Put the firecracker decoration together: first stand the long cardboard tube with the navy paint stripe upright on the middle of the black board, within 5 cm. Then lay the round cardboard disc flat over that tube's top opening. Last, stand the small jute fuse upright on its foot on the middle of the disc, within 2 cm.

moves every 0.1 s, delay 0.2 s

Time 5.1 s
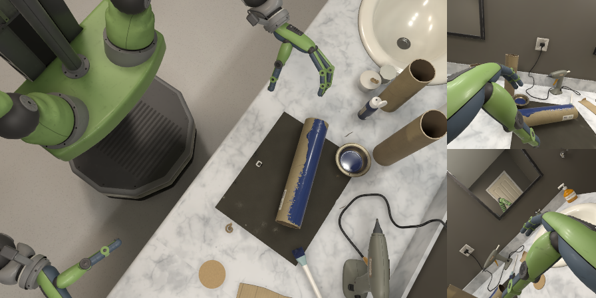C574 R456686236594522526528493404118t515472641i523610644m506610644e348622304 L549702347506569428408532523110t515521643i523397644m506396644e459619437

L503519453519495495500t500498500i500502500e476506413
L503520452520495494500t500502499m500501500
L502520453520495494500t500501500
L502519453520495494500t500497501i500503500m500502500
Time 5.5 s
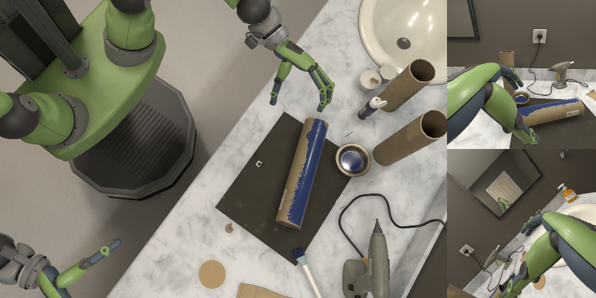C574 R456686236594522526528493404118t515472641i523610644m506610644e348622304 L551707337511579440409532525105t515518644i523399644m506398644e452619412

L502520453520495494500t500497500i500502500m500503500
R500499502 L503520454519495494500t500498500m500501500
L502518458518496494500t500502499m500501500
L502515466515497495500t500501500i500501500m500501500
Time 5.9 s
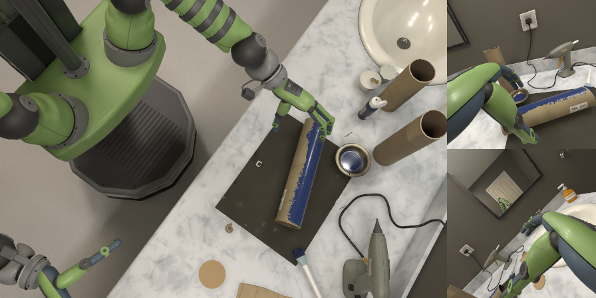C574 R456686236594522526528493404118t515472641i523610644m506610644e348622304 L552715320520591463409531528101t516517644i523401644m506400644e445626387

L501510476510498497500t500497501i500503500m500502500
L501506486506498498500t500499500i500499500m500501500
L500502494i500499500
hold
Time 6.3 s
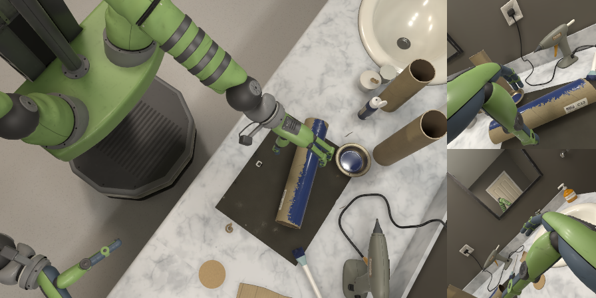C574 R456687236594522526528493404118t515472641i523610644m506610644e348622304 L554722308527595483410531530100t515517644i523402644m506402644e446633375

hold
Lt500500499
hold
hold
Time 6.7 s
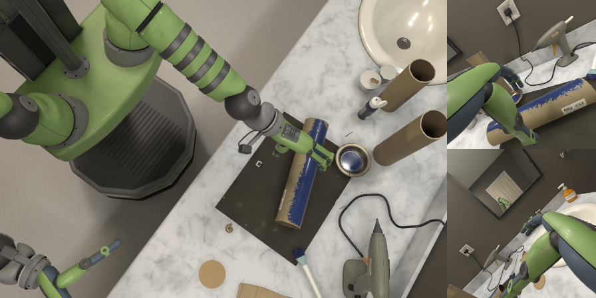C574 R456686236594522526528493404118t515472641i523610644m506610644e348622304 L554722306528595486410531530100t515517643i523401644m506402644e446634373

hold
L500498503
hold
hold
hold
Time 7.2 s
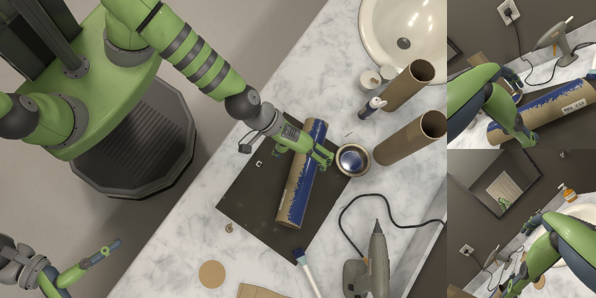C574 R456686236594522526528493404118t515472641i523610644m506610644e348622304 L554722306528595485410531530100t516517643i523401644m506402644e446634373

L502507500t500498501i500501500m500502500
L505516499t500495501m500501500
L508528497t500492502i500504500m500502500
L510534495t499500502i500504500m500504500
L510535496t499499499i500505500
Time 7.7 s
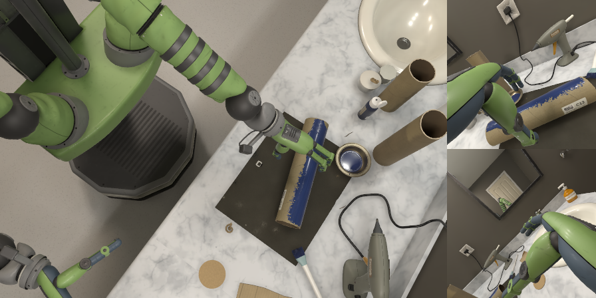C574 R456686236594522526528493404118t515472641i523610644m506610644e348622304 L555725306528595486410531530097t516515643i523402644m506403644e447635371

L509530497t500498498i500506500m500506500
L506521498t500491499i500510500m500510500
L504514499t500490499i500512500m500512500
L502507500t500490500i500512500m500512500
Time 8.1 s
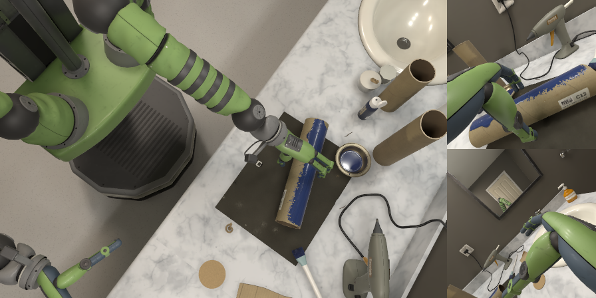C574 R456687236594522526528493404118t515472641i523610644m506610644e348622304 L558737304527595486410531530090t515513646i523408644m506408644e447645360

L501502501t500496500i501500500m501500500
Lt500499501i500502500m500501500
Lt500496501i499505499m500503499
Lt500493502i499508499m500505499
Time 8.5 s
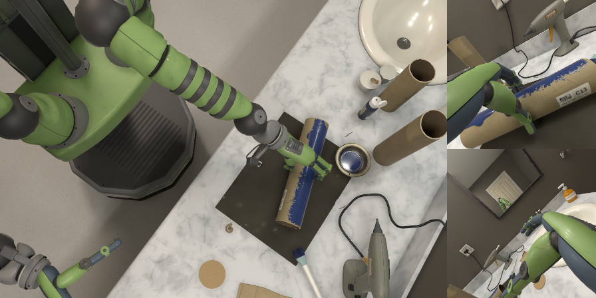C574 R456686236594522526528493404118t515472641i523610644m506610644e348622304 L559740304528595485410531530074t515505644i523417644m506417644e446648356

hold
Lt501492502i500507499m500505499
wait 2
L499495501498500501500
L499487502496500502500
L499475502492500503500
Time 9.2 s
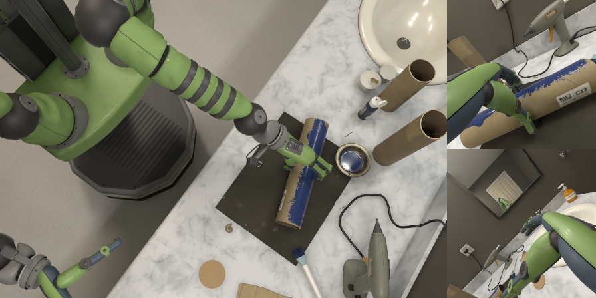C574 R456686236594522526528493404118t515472641i523610644m506610644e348622304 L559740304528595485410531530073t515505644i523418644m506417643e447648356

L499465503488500504500
L498460503483501506500e513470537
L498461503481501507500e515471540
L498465503479501507500e516475538
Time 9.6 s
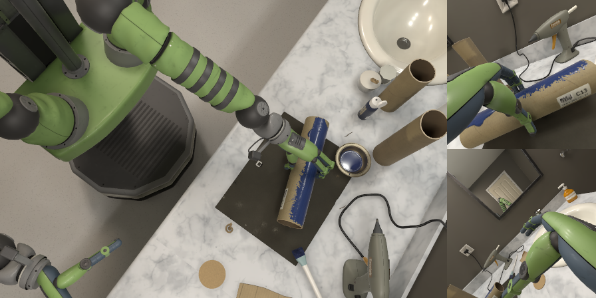C574 R456686236594522526528493404118t515472641i523610644m506610644e348622304 L559733303525594477409531527072t515505644i523418644m506417643e448642363

L497469502479501507500e514481533
L497473503478501508500e514485529
L497477503478502508500e514488525
L498481503478502508500e515491521
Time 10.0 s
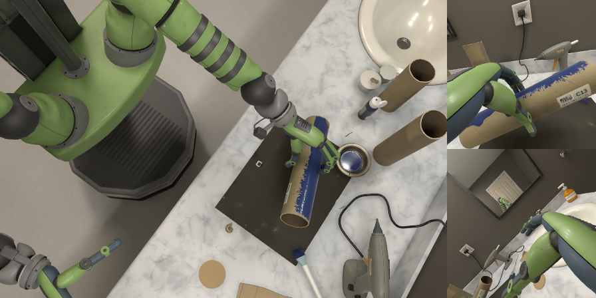C574 R456686236594522526528493404118t515472641i523610644m506610644e348622304 L558720302517587454407529521072t515505644i523418644m506417643e453633376

L497485502479501508500e515494518
L497487501479501508500
L497488501479501508500
L497489501479501508500
